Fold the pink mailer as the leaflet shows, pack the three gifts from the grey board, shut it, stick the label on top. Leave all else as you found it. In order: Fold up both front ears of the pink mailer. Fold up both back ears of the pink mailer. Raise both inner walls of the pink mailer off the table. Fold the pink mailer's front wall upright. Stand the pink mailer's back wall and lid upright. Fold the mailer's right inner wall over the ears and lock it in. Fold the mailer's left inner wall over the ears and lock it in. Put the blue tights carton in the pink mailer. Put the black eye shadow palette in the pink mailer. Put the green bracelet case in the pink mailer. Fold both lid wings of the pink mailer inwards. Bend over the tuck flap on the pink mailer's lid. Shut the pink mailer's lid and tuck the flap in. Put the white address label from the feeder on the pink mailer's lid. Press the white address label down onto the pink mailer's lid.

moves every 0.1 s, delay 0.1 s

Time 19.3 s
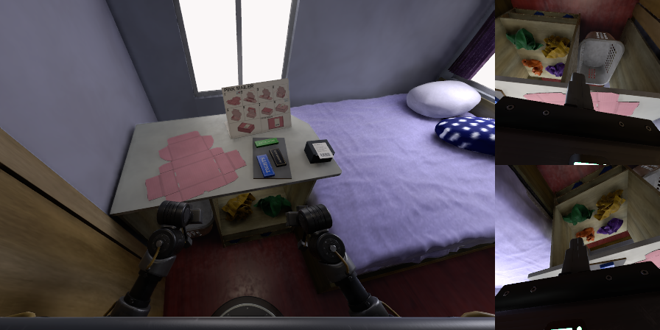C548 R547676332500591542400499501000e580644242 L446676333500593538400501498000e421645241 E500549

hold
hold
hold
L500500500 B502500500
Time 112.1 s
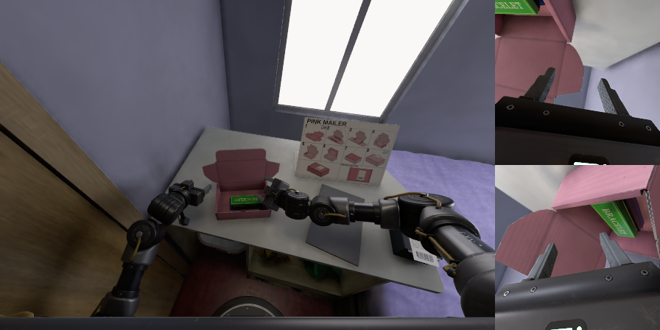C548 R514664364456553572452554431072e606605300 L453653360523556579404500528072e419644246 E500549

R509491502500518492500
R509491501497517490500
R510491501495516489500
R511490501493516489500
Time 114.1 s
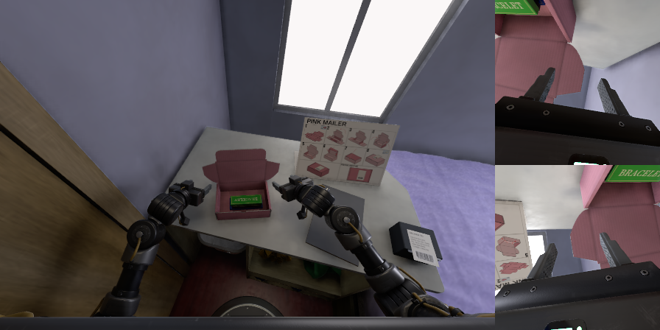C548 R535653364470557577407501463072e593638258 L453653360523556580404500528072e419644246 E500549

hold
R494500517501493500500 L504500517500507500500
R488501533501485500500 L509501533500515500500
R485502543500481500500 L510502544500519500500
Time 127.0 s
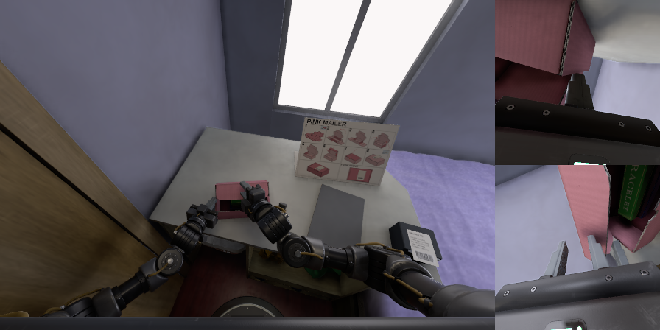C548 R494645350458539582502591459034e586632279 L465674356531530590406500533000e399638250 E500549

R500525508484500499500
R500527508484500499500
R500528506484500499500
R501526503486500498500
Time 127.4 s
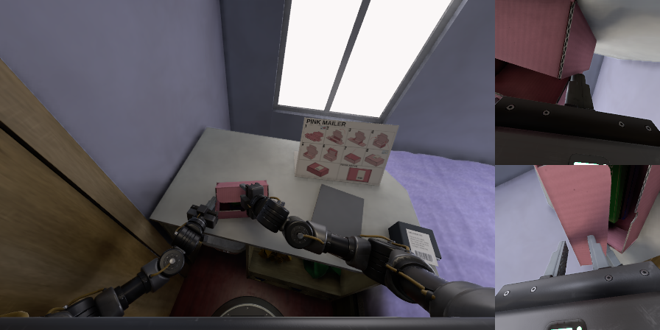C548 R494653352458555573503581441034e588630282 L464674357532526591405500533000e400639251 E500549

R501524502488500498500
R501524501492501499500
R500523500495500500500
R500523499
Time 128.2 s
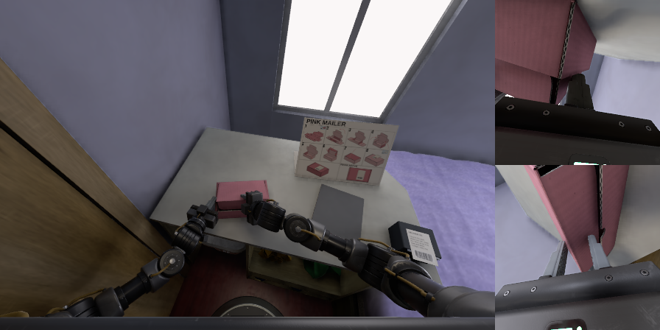C548 R494667350459565564504571430036e586632280 L464674357532526591405500533000e401639251 E500549

R500503505
hold
R499504504500500500503
R499507503
R499509499
R499508494
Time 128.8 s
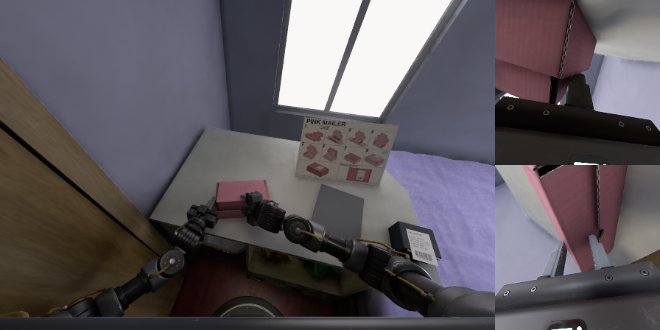C548 R494668349459565564504571430039e586633279 L464674357532526591405500533000e400639251 E500549

R499509489500500500506
R499513488
R500519489
R500524492
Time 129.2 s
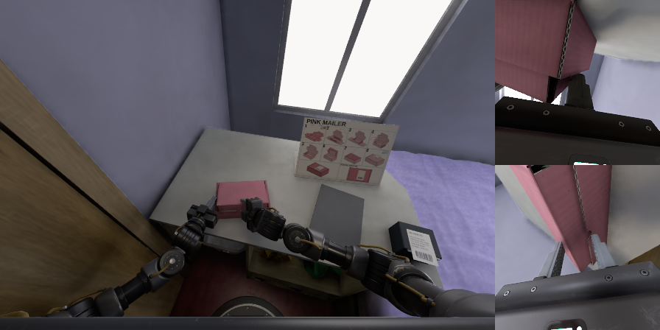C548 R494672345459565564504571430046e586634276 L465674357532526591405500533000e400639251 E500549

R500524495
R500520499499500500500
R500513501
R500507502
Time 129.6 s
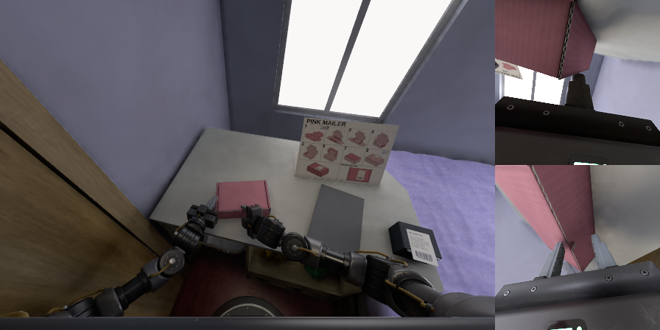C548 R494680342459565564504571430046e586635274 L465674357532526591405500533000e400639251 E500549

hold
hold
R499495499
R501485497e506497503
R507471498e514494505
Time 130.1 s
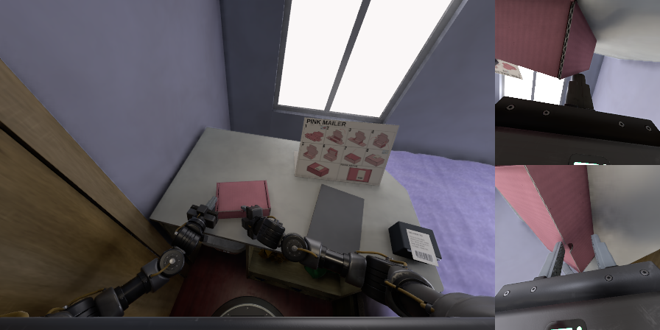C548 R494680342459565564504571430046e586635273 L465674357532526591405500533000e400639251 E500549

R516464500
R531476501497500503500 L500513498
R545495500494500507500 L500510498495501504500
R554509499492500509500 L500507499498502510500
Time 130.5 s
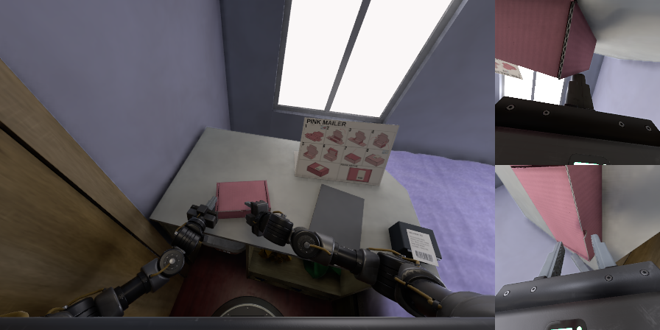C548 R501668340458565563503570429046e594632274 L465674357532526591405500533000e401639251 E500549

R555511497493500510480 L500503499502504516500e493496507
R553509493497501510500 L500500499504505519500
R552507489501502509500 L499497500505506519500
R551506486506503507500 L499495500505506520500
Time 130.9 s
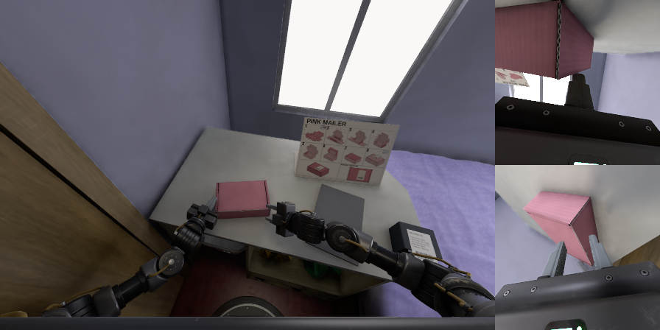C548 R522671338450564558494564424032e613626264 L464674356531528591408484536000e398638251 E500549

R552506484509504504500 L499493500506505520500
R552506483511505502500 L500492500506505520500
R552505483511505500500 L500492500505505519500
R551504481511506499500 L500491501505504519500
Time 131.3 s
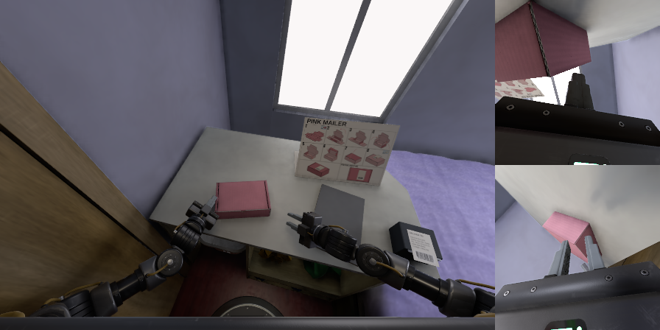C548 R542674332449555567485571431026e628619248 L465671356530529591419458541000e396636254 E500549

R550503480510506499500e520482468 L500492501504504519500
R549503478510507498500e517482470 L500492501503504519500
R550503477510507497500 L500492502502504520500
R549503477509508497500 L500492502502504520500
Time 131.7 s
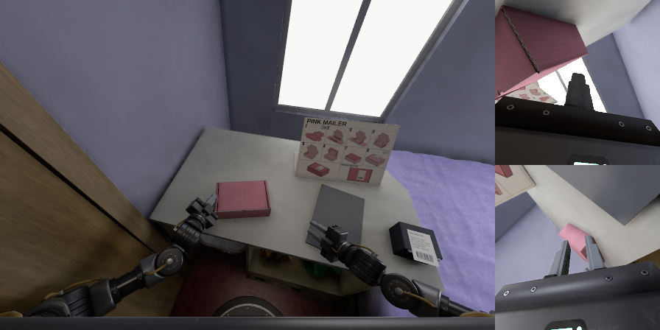C548 R562675324456545577482580443026e636612235 L465668356528532591436436542000e395635256 E500549

R550502477509508497500 L500492502501503520500
R549501477508508497500 L500492503499503520500
R549501476508508496500 L501492503497503519500
R549501476508509496500 L501493504495503519500
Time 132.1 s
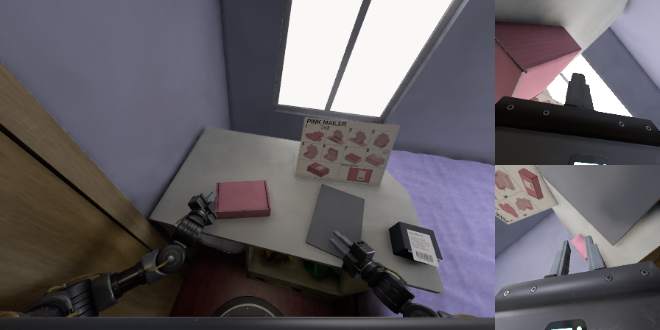C548 R582675314466537586480587455026e640606224 L465664357522537590458421544000e395634260 E500549

R549500475508509496500 L501493505493503518500
R549500475507509496500 L501494506490503517500
R549500475506509495500 L501494506488505515500
R549500476505510495500 L502495507487507513500
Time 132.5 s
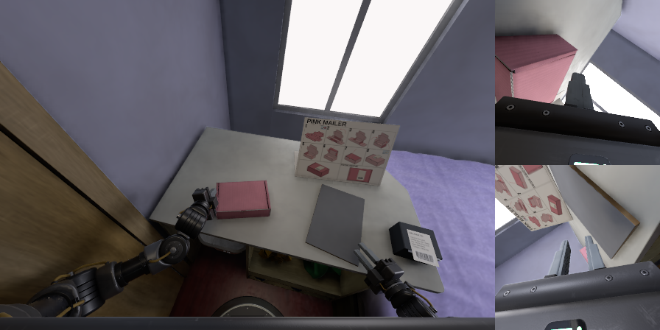C548 R601675304478530593481592466026e641602216 L465662359515550585481417552000e397633266 E500549

R548499476504510495500 L501495508487509511500e500496512
R546498477504510495500 L500497508488512508500e508503502
R546498477504510494500 L500498507490515506500e515507498
R545499477503510494500 L499501505493517505500e513505501
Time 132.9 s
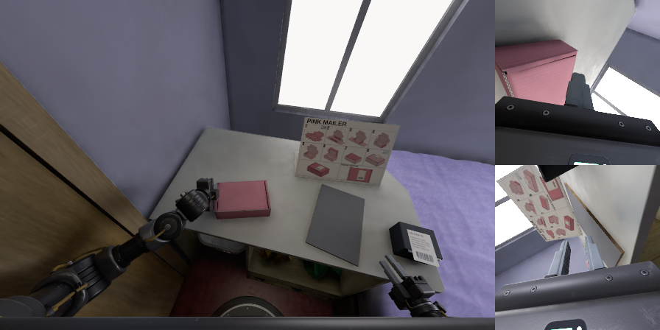C548 R621675294492525596483595474026e641600209 L466659362516566574500425567000e398631272 E500549

R547499476502510494500 L500502504497519505500e506500507
R543498478502510494500 L501501503501520505500
R538498481501511494500 L501501503504519505500
R529499485501511494500 L500501501503513504500
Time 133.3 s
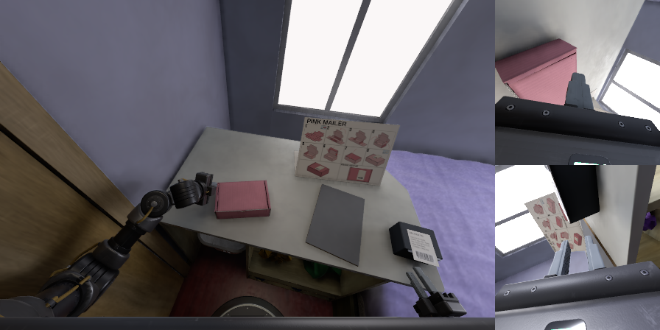C548 R638674285506522597488597479026e639599204 L465659364527571565522429567000e400631274 E500549

R522499489500510494500 L500500500502506502500
R513500494500507496500
R506500498500504498500
hold
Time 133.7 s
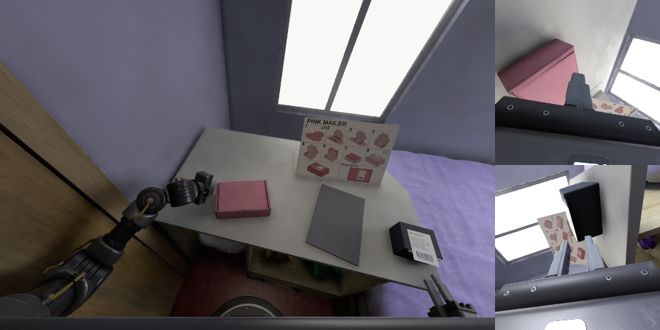C548 R648673280520521596493598480026e637600201 L466659365533569564532428562000e397630275 E500549

L500501500
hold
R501500505
R507502518
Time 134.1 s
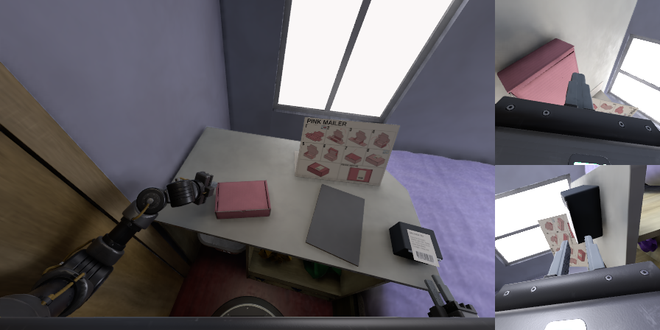C548 R648673280521521595493598480026e637600200 L466660364532569564532428562000e397630275 E500549

R512503529e504505519
R513503532
R510501527
R506500517
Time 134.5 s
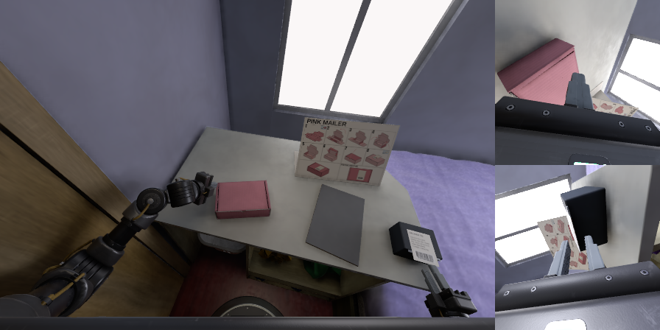C548 R652675289521520596493598481026e638602206 L466660364532569564532428562000e397630274 E500549

R503499508
hold
R500500501
R500500501500500500474
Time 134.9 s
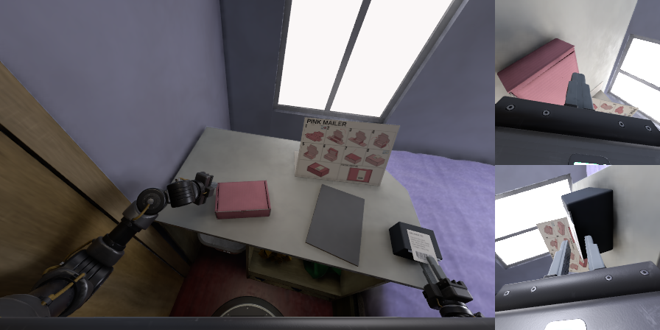C548 R654675294521520596493598480026e639602209 L466660365533569564532428562000e397630275 E500549

hold
hold
hold
hold
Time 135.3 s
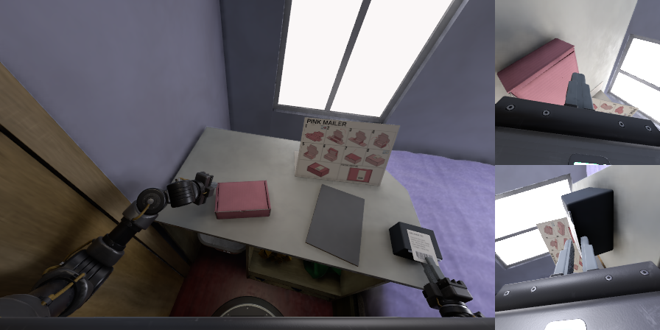C548 R654675294521521595493598480006e639602209 L466660364532569564532428562000e397630274 E500549

hold
hold
R499500499
R499495498
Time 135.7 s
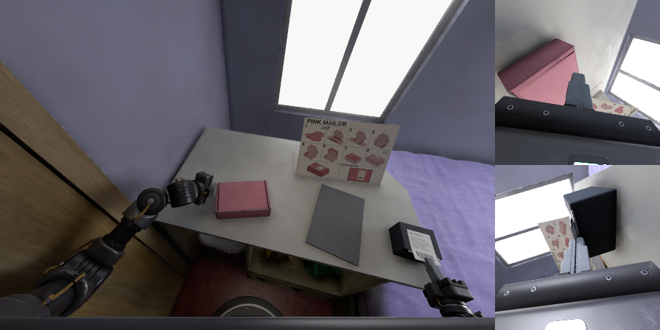C548 R654674294522519596494598482000e639602209 L466660365533569564532428562000e397630275 E500549

R498485495
R496476491
R494470485
R494469482
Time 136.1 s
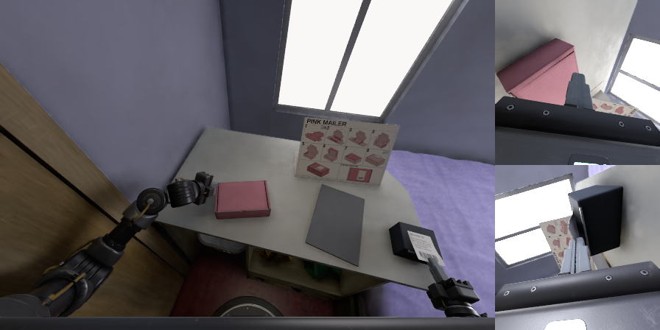C548 R653669292522521595493598480000e642597208 L466660364532569564532428562000e397630274 E500549

R496478486
hold
R500498500
hold
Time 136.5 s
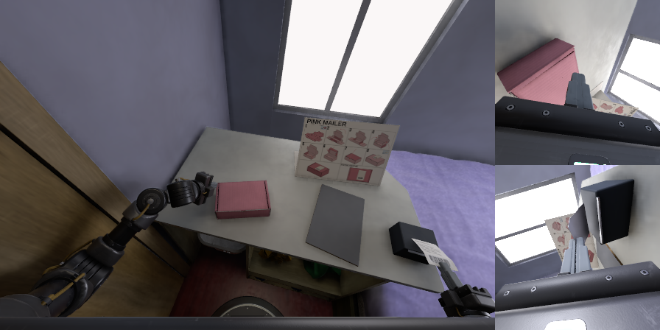C548 R651660287522521595493598480000e646588207 L466660365533569564532428562000e397630275 E500549

hold
R480500508500498500500
R460500516500497500500
R447500522500496500500
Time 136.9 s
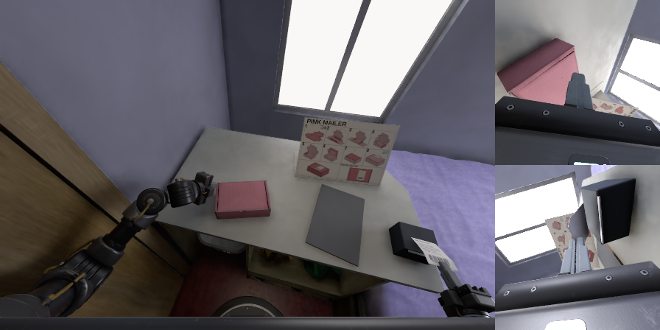C548 R649660288521521596494598480000e646589207 L466660365532569564532428562000e397630275 E500549

R446500522500496500500
R448499522500496500500
R447500522500496500500e489523505
R448500521500496500500
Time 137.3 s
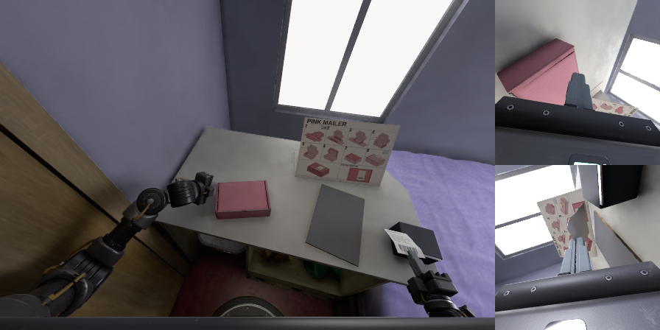C548 R629660297516521597495598480000e642596207 L466660364532569564532428562000e397630274 E500549

R447500522500496500500
R448499522500496500500
R448500521500496500500
R447500521500496500500
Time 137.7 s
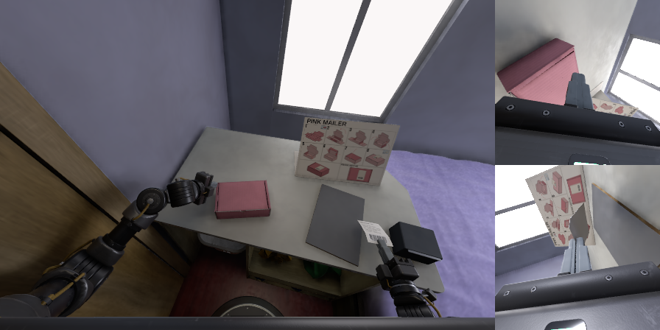C548 R608660306512521597496598480000e636606209 L466660364532569564532428562000e397630275 E500549

R447500522500496500500
R448500522500495500500
R448500522500495500500e473529515
R448500521500496500500e470528516
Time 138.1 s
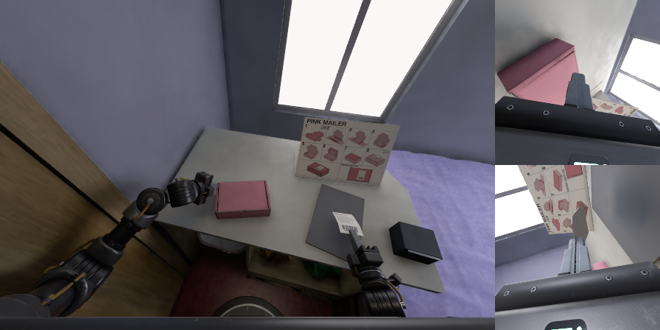C548 R587660315507521598497598480000e625619212 L466660364532569564532428562000e397630275 E500549

R447500521500496501500e467528517
R448500521500496501500
R448500522500496500500
R447500522500496500500
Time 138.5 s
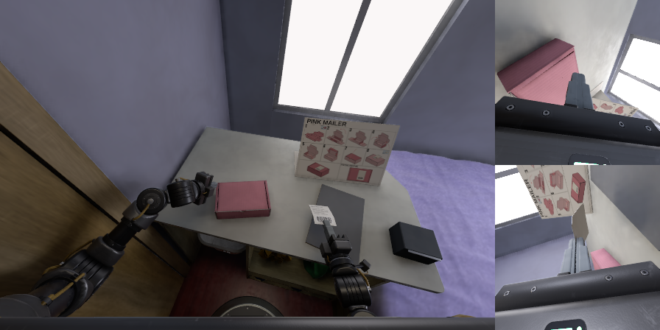C548 R567660324501520598497598480000e612630219 L466660364532569564532428562000e397630275 E500549

R448500522500496500500
R448500522500496500500
R448500521499496500500
R448500521499496500500e460514525
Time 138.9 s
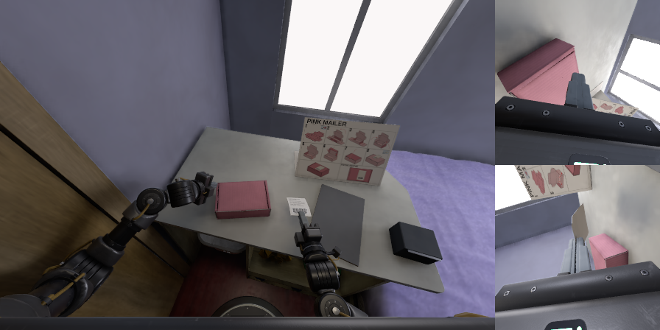C548 R546660333496520598499598480000e597639226 L466660364532569564532428562000e397630274 E500549

R448499521500496500500e461511525
R448499522500496500500e460509525
R447500522500496500500e458507524
R448500522500496500500e459504525
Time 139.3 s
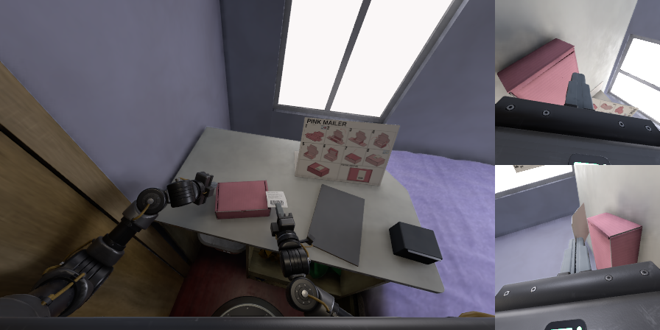C548 R526660341491520598500598480000e580644236 L466660364532569564532428562000e397630274 E500549

R450500520500496500500e461502524
R454501519499496500500
R462504516499497500500 L502501501
R475509511500498500500 L513504505
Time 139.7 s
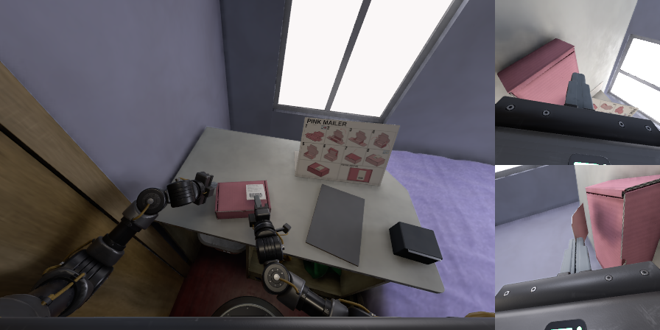C548 R506660350486520597501598480000e565645245 L466660364532569564532428562000e397630274 E500549

R485513505 L526509509
R495513501 L534512512
R499512500 L535513512
R501513498 L531511511
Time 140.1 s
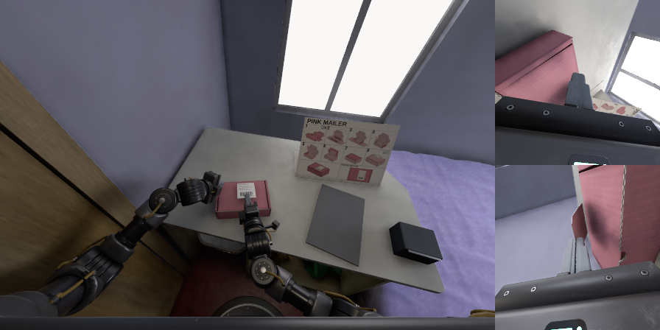C548 R498664353485520597501598480000e558645249 L474663367533570564532428562000e404631277 E500549

R501514496 L525509509
R500513495 L518506507
R500510496 L513505505
R500506497 L508503502
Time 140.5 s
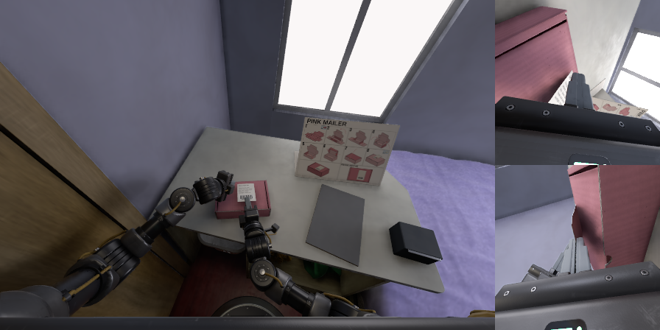C548 R499670352485520597502598480000e558645248 L484667371532570564532428562000e412631282 E500549

hold
R500500500
hold
hold
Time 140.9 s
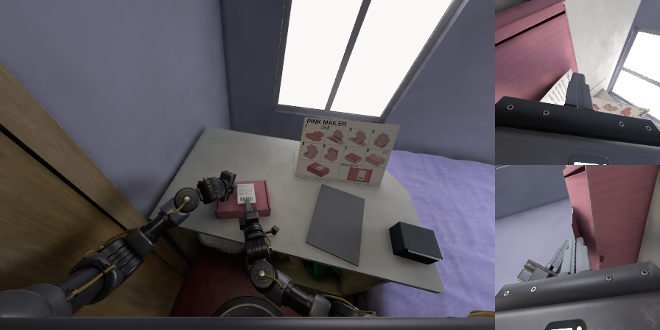C548 R499671351485520597501598480000e557645247 L486668372532569564532428562000e414631282 E500549

hold
hold
R501500500
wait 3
L511504501
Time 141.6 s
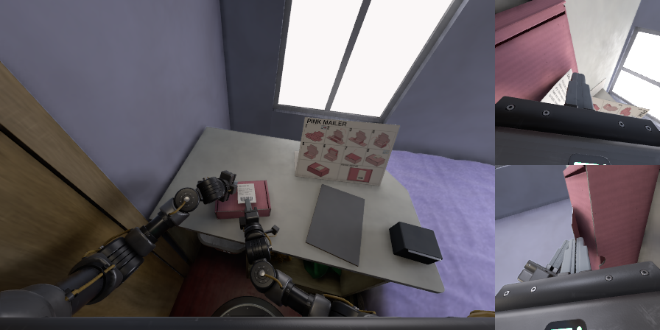C548 R499671351485520597501598480000e558645247 L486668372533569564532428562000e414631282 E500549

L522507501
L530510501
L528510501
L518513501
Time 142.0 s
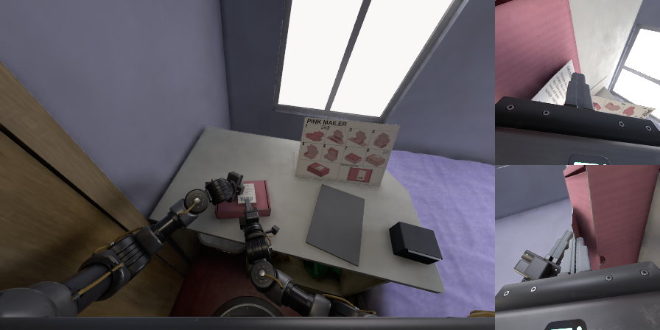C548 R499671351485520597502598480000e558645247 L495671372533569564532428562000e419631284 E500549

L507515500
L500511500
R499499500500500500514 L499505500
hold
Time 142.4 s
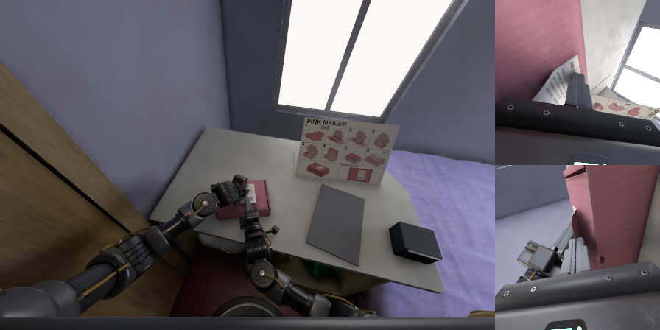C548 R499671352485520597502598480000e558645248 L498674373533569564532428561000e423631285 E500549

hold
hold
R500500498
R501500486
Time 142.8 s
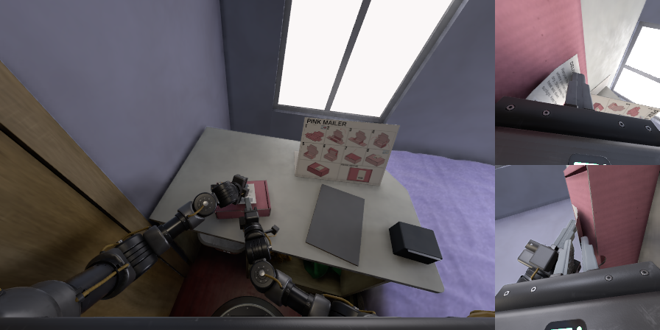C548 R499671352485520597501598480014e557645248 L498674373533569565532428561000e423631285 E500549

R505500475500500500486
R517499477
R529498490
R533498504
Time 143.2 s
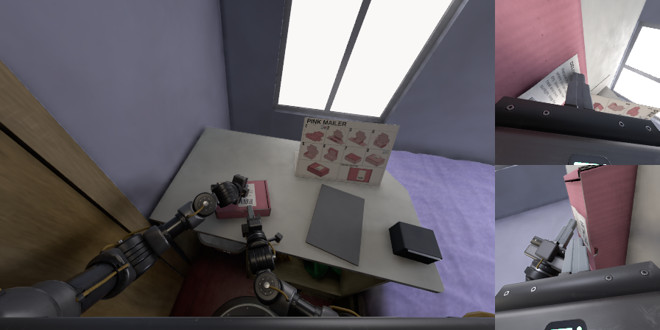C548 R503670344485520597502598480000e561645242 L498674373533569565532427561000e423631286 E500549

R530499513
R526500517
R524501519
R516503528
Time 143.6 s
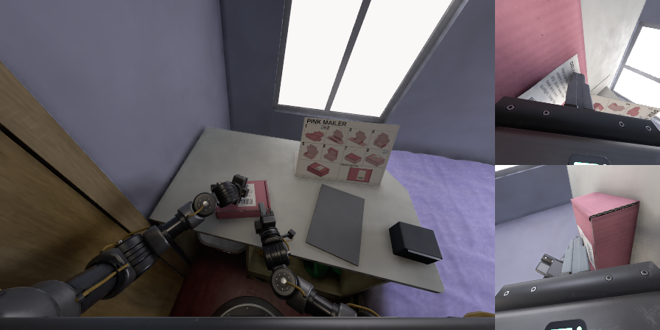C548 R514670348485520597502598480000e572645242 L498674373533569565532427561000e423631285 E500549

R506507535
R500514528
R498521512 L501504498
R499516501 L512504490
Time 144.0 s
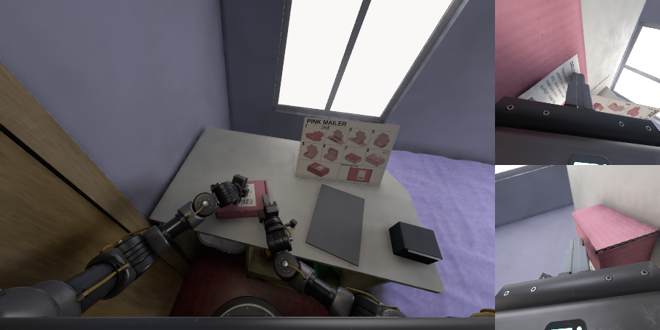C548 R517674358485520597501598480000e572644250 L498674373533569565532428561000e423631285 E500549

R500510499 L521504480
L510505478
L489505483
L472504486
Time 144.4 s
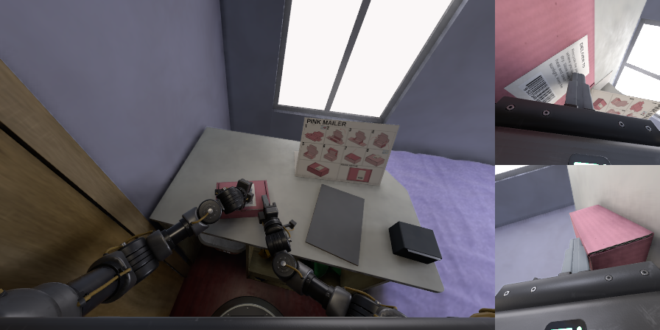C548 R517675359485518597501598482000e570644252 L501675367532569565532427561000e424633284 E500549

L470504486
L489505485
L513505484
L530505482
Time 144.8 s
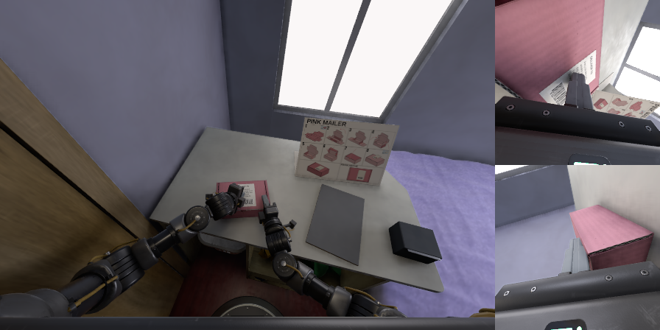C548 R517675359485518597501598482000e571644252 L495675362533568565531427561000e416634279 E500549

L533505479
L512505475
L489505473
L481504480
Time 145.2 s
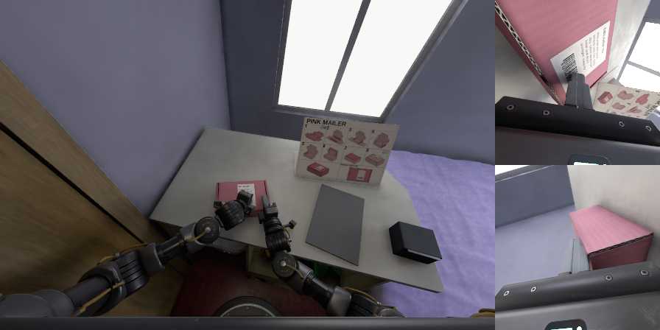C548 R516675359485518597501598482000e570644251 L501675353532569565532427561000e419635277 E500549

hold
L496504498
hold
hold
